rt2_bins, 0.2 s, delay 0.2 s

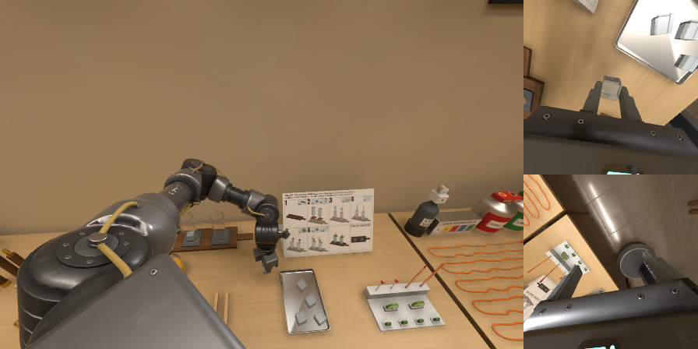R 505 -394 383, 0 0 -100, -86 -50 0, 110. L 430 313 116, 1 0 -100, -49 -87 0, 31. Base. Head 41 37. Camera 116 58 857, 60 53 -60, 66 -75 0

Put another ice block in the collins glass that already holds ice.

0 128 128 128 128 128 128 0 118 159 143 126 129 122 197 128 128 128 128 128
